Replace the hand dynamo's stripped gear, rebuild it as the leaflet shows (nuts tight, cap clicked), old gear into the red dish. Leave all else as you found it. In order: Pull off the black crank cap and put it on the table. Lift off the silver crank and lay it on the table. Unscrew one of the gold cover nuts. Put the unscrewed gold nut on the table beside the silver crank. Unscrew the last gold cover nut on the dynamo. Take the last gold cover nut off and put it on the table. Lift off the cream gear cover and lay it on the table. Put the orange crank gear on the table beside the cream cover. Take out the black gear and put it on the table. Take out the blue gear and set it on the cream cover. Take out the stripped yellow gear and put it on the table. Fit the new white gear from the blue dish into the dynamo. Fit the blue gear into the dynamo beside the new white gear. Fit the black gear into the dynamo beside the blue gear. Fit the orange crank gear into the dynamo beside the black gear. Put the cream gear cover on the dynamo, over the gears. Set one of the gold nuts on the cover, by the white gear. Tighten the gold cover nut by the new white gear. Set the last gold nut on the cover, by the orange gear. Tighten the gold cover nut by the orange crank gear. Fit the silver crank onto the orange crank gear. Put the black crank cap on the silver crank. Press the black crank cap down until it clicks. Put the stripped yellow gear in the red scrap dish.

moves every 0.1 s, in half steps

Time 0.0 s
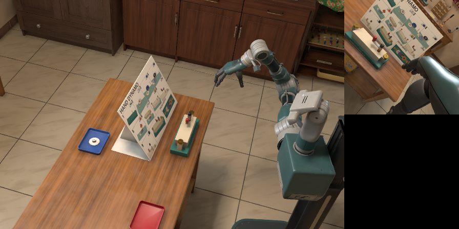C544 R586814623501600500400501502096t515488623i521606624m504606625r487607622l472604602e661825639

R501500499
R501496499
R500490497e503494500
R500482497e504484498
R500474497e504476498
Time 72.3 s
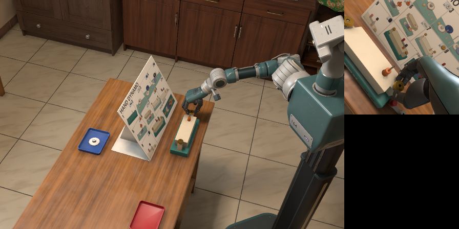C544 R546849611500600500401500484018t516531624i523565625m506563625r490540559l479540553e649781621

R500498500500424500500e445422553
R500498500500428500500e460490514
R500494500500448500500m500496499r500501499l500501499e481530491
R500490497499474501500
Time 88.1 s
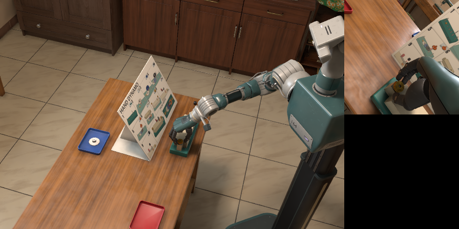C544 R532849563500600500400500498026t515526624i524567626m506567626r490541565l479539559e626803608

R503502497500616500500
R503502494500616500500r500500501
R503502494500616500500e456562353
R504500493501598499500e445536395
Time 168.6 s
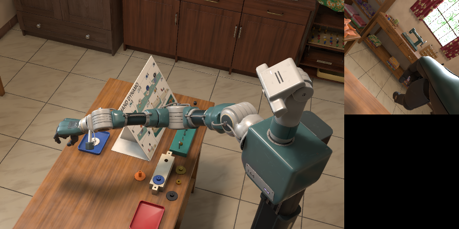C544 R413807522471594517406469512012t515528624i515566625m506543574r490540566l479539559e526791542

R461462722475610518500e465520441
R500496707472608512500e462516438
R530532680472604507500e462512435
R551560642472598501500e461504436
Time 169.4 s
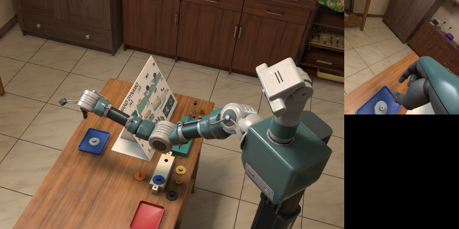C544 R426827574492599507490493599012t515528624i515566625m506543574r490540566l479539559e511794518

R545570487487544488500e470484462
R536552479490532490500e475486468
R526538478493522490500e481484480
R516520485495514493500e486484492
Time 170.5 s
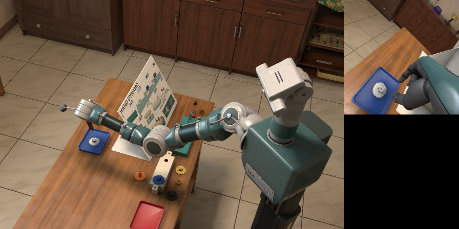C544 R433838569500600500513500599012t515528624i515566625m506543574r490540566l479539559e507792510

hold
hold
hold
R504500498
R504510498e497510503
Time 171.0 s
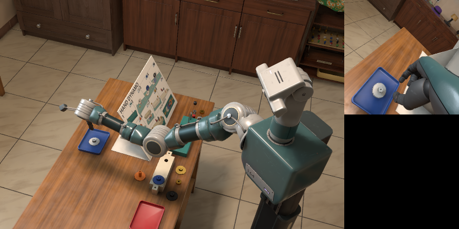C544 R433838569500600500513500599012t515528624i515566625m506543574r490540566l479539559e507792510

R504526498e497526503
R504542498e497538503
R503550500e497538506
R503552500e497538506
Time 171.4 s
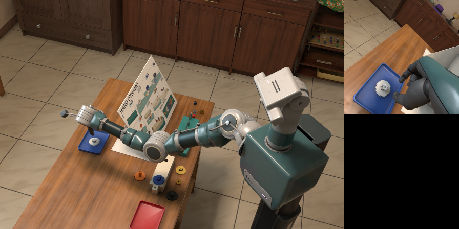C544 R433846569500600500513500599012t515528624i515566625m506543574r490540566l479539559e507800510

R504546501e496538504
R504542498e497540503
R504536498e497540503
R504526498e496536502
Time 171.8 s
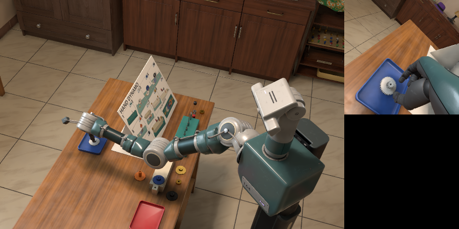C544 R433857569500600500513500599012t515528624i515566625m506543574r490540566l479539559e507809510

hold
hold
hold
hold
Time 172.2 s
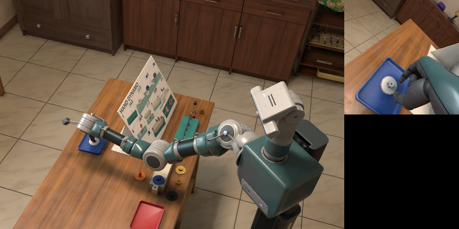C544 R433857569500600500513500599012t515528624i515566625m506543574r490540566l479539559e507812509

hold
R498520511
R492540520
R496546516499500501500
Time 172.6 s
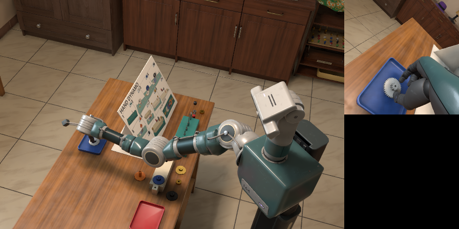C544 R432862571501600500513500599012t515528624i515566625m506543574r490540566l479539559e506809512

R500534506
R504518498
R504504498501500501500
Rt500503500i500498500
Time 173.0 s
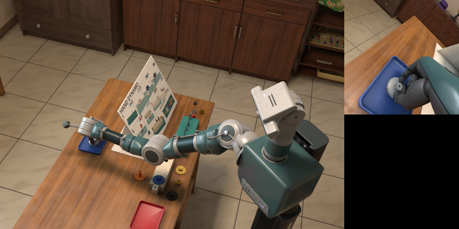C544 R431866572499600500513500599012t515528624i515566625m506543574r490540566l479539559e505808513

Rt501507499i501494499m500500497r500500498l500500498
R504502498t501508498r500500497
Rt501507498i501494498m500500497l501500497
R503500500t501503499i500497499m500500497r500500497
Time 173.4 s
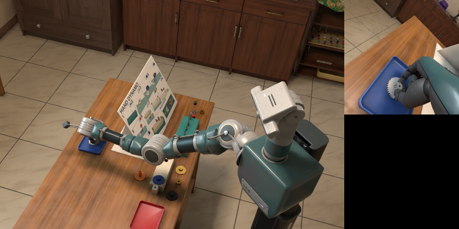C544 R431866572500600500513500599003t515534623i516561624m506543571r490540563l479539557e505808513

Rt500500501i499500500m500500497r500500497l500500498
Rm500500497l500501498
Ri500501501r500501498
Rr500501499
Rt500501500i500499500m500500501r500501501l500500501
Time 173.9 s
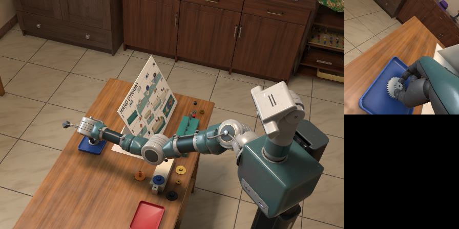C544 R431866573500600500513500599004t515534624i516562625m507544568r490541561l479540555e505808514

Rt500504499i500495499m500501500r499501500l500501500
Rm500501498r499501498l500501499
R506500497t501506499i501494499m500500497l500501498
R506496497m500500497r500501497l500500498
R506482497l500500498
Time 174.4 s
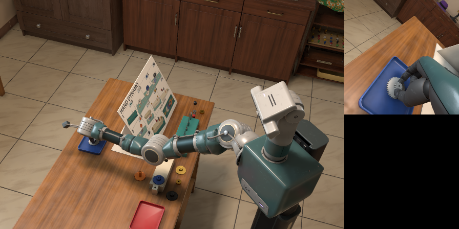C544 R431866572500600500513500599002t515535624i516560625m507544565r490542558l478541553e505808513

R504466498t501506498i501493498m500501498
R504454498t500507498
R504456498
R504472498
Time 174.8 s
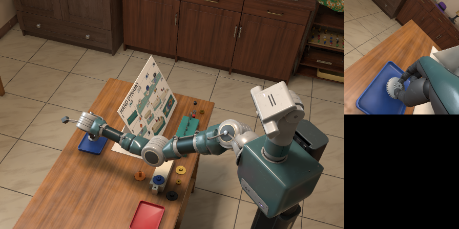C544 R431858572500600500513500599002t515535624i516560625m507545564r490542557l478541552e505809512

R504488498
hold
hold
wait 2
R504494498
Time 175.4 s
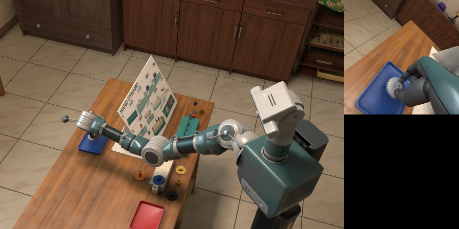C544 R431858572500600500513500599002t515535624i516560625m507545564r490542557l478541552e505809512

R504482498e496476504
R503464500e496458504
R503450500e496448504
R504446498e496450504
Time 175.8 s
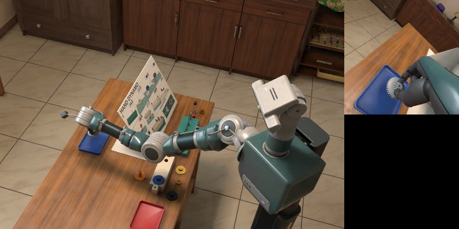C544 R431851572500600500513500599002t515535624i516560625m507545564r490542557l478541552e505803512

R504448498e496450504
R504452498e496450504
R504454498e496450504
R504458498e496450504
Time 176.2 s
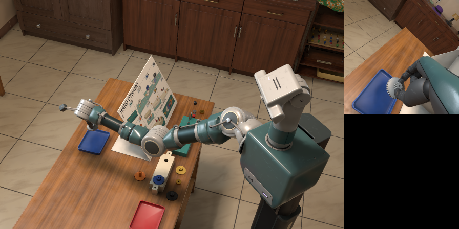C544 R431841572500600500513500599002t515535624i516560625m507545564r490542557l478541552e505794512

R504470498e497450506
hold
hold
hold
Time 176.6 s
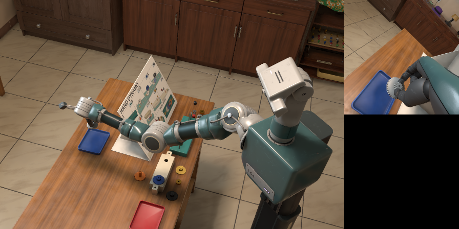C544 R431838572500600500513500599002t515535624i516560625m507545564r490542557l478541552e505789512

R503494500
hold
hold
R506496503
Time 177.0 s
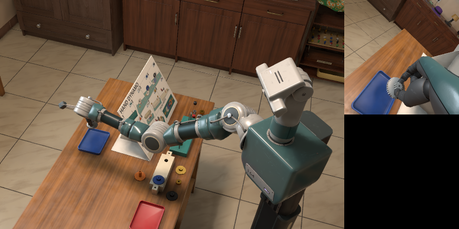C544 R431838572500600500513500599002t515535624i516560625m507545564r490542557l478541552e505789512

R505492510500496500500
R504484520500492500500
R501476528500488500500e503490532
R500468533500482500500e507490542
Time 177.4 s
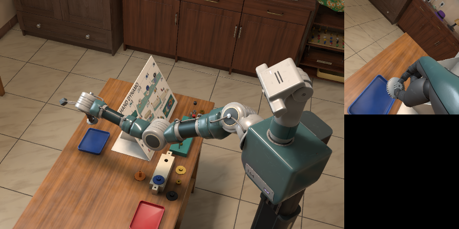C544 R431835577500600500506500600002t515535624i516560625m507545564r490542557l478541552e506788515

R498462534500476500500e510490545
R493454529499470501500e513488545
R489448520500466500500e515488546
R485444508500460500500e516488547
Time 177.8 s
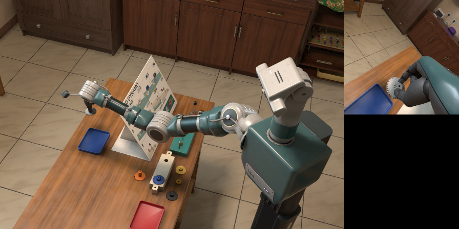C544 R429827582500600500487500599002t515535624i516560625m507545564r490542557l478541552e509787524

R483444492500456500500e520490546
R482446475499450501500e523492546
R483450457499446501500e526494546
R485458440500442500500e530494547
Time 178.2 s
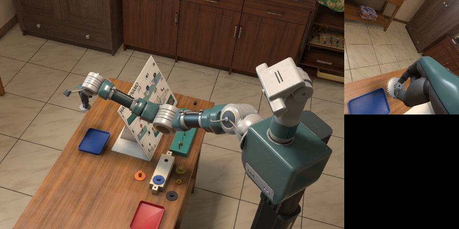C544 R424815576501600500449501586002t515535624i516560625m507545564r490542557l478541552e514787534

R488468421500440500500e534494548
R495478403499436501500e540494551
R505492385499430501500e544492552
R518506372499428501500e546490551
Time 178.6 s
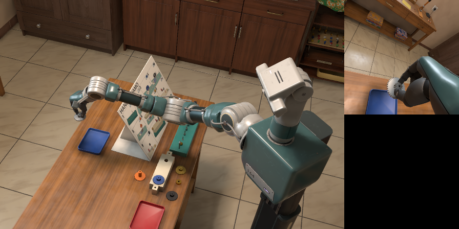C544 R423812556501600501415500553002t515535624i516560625m507545564r490542557l478541552e523786544

R532518366500430500500e547490546
R546528365499434499500e547488543
R559538369497436500500e545488539
R571544373497438500500e545490536
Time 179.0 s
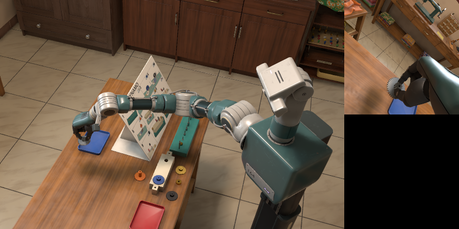C544 R431817532501600501401501513002t515535624i516560625m507545564r490542557l478541552e533783553

R584548376497440500500e545492531
R596546382497444500500e545494528
R605546390497448500500e545494525
R608544401499452501500e543496521
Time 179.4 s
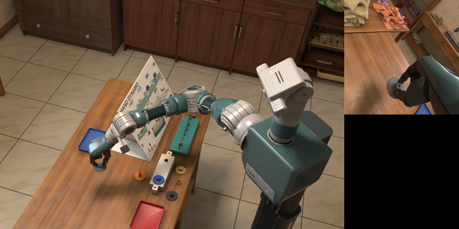C544 R453828505501600501405501469002t515535624i516560625m507545564r490542557l478541552e542782559

R606538415499456501500e540496518
R601530430499464499500e536498514
R588524443499470499500e530498512
R575518455500476500500e526498510
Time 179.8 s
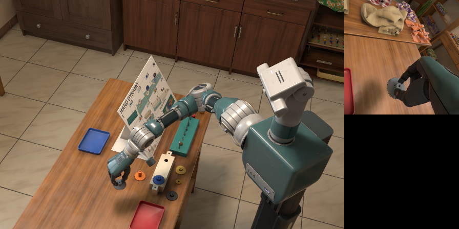C544 R473835491500600501416501446002t515535624i516560625m507545564r490542557l478541552e550781562

R558512467499482501500
R540506477499488499500
R522502488499494499500
hold
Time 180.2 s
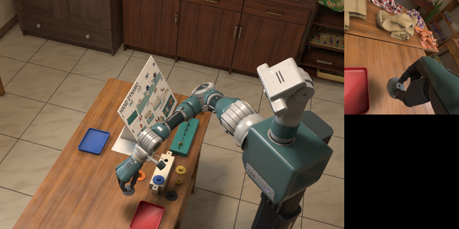C544 R480836487500600500420500440002t515535624i516560625m507545564r490542557l478541552e553781563

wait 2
R501500499
hold
R500502497
hold
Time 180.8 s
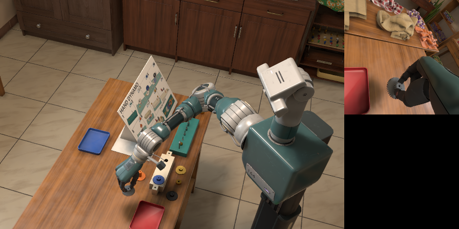C544 R479836487500600500420500440002t515535624i516560625m507545564r490542557l478541552e553782563

hold
hold
B498499500
B493497498
B483494495
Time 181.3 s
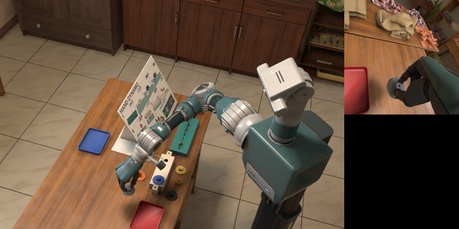C544 R480836488500600500420500440002t515535624i516560625m507545564r490542557l478541552e553782564

B472490490
B461486487
B453482484
B446480483
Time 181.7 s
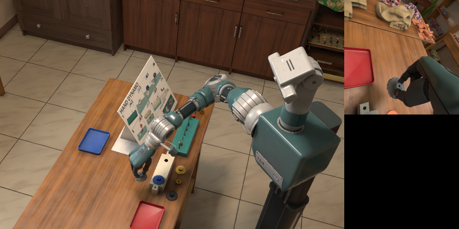C544 R493836508500600500418500443002t515535624i516560625m507545564r490542557l478541552e567781578

B442479481
B439478481
B439478480
B441479481
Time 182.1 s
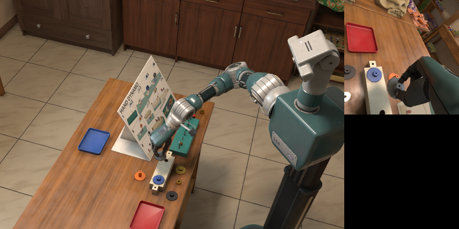C544 R512836535500600500415500448002t515535624i516560625m507545564r490542557l478541552e589782601

Rt499506499r500501499 B444480481
B450482483
B457484486
B466488489
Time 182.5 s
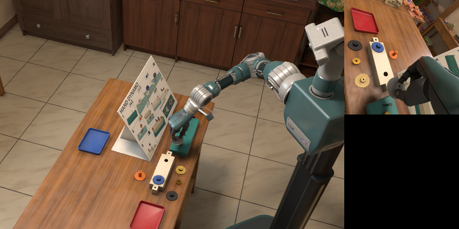C544 R528836555500600499412500452002t514535624i516560625m507545564r490543556l478541552e610782620

Rt501507498i501492498 B475491492
B486495495
hold
hold
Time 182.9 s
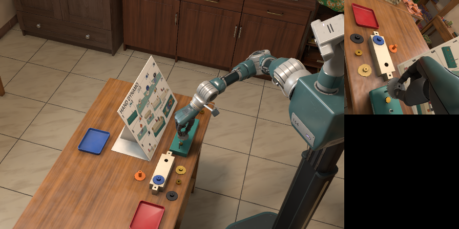C544 R534836562500600500412500453002t515535624i516560625m507545563r490543556l478541552e617782626

hold
hold
hold
hold
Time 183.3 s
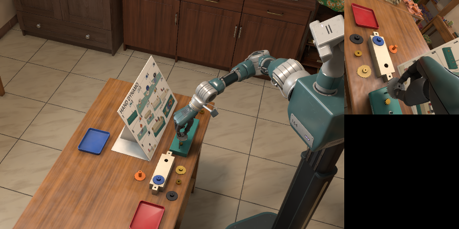C544 R533836562500600500412500453002t515535624i516560625m507545563r490543556l478541552e617782626

hold
hold
hold
R503514517
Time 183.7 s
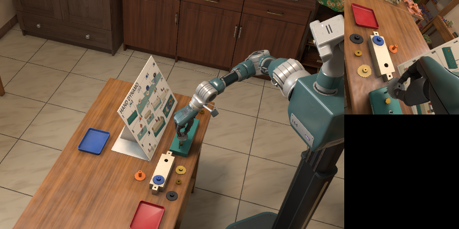C544 R533836562500600500412500453002t515535624i516560625m507545563r490543556l478541552e617782626

R507530539
R509548558
R509554560
R509554549501502501500
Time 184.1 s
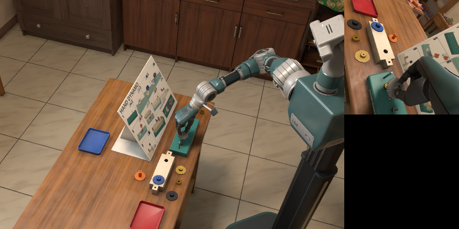C544 R535847574500600500412500453002t515535624i516560625m507545563r490543556l478541552e623780627

R506544532
R503526514
hold
R501500499
hold
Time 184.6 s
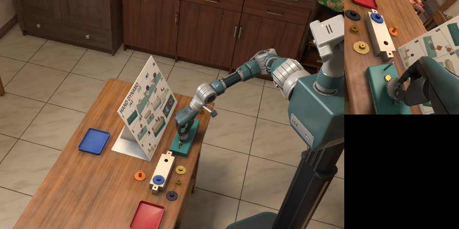C544 R535851577500600500411500454002t515535624i516560625m507545563r490543556l478541552e625781627

hold
hold
R500498497
hold
R500498497
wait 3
R501500499497500497500
R503502500496500496500
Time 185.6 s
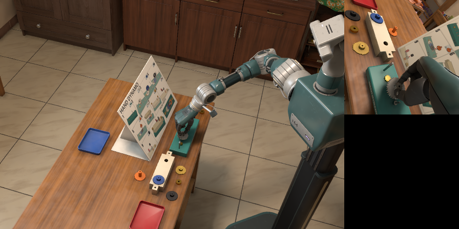C544 R535851577500600499411500454002t515535624i516560625m507545563r490543556l478541552e624780627

R503506500
R503510500
R501512499
R501512499
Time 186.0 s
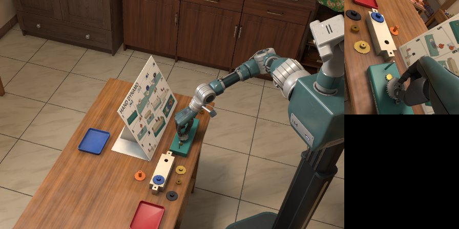C544 R535853577502600498411501454002t515535624i516560625m507545563r490543556l478541552e624780627

R501510499
R503510497
R501510499
R501512499
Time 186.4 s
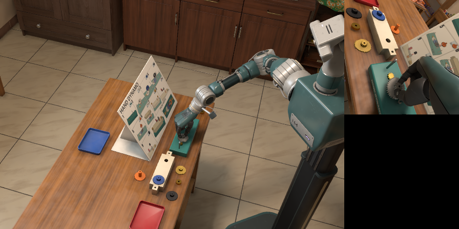C544 R535855577502600498411501454002t515535624i516560625m507545563r490543556l478541552e624781626

R501512499
R501510499
hold
Rt502508498
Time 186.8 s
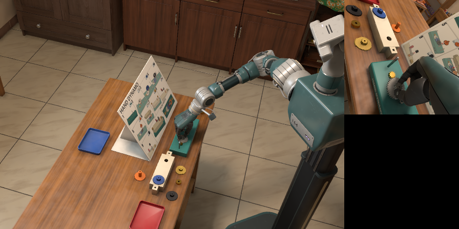C544 R535858577502600498411501454002t515535624i516560625m507545563r490543556l478541552e624782626

hold
R503500497
Rt500506498i501494498
Rt499502499i500498499
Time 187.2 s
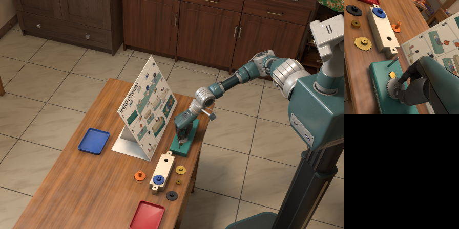C544 R535858577502600498411501454002t516536625i516560625m507545563r490543556l478541552e624782626

R500500497500502500500t500499500i500501500
R500500497500500500500t500499500i500501500
R501498499500498500500t500498500i500502500
Rt500498500i500503500
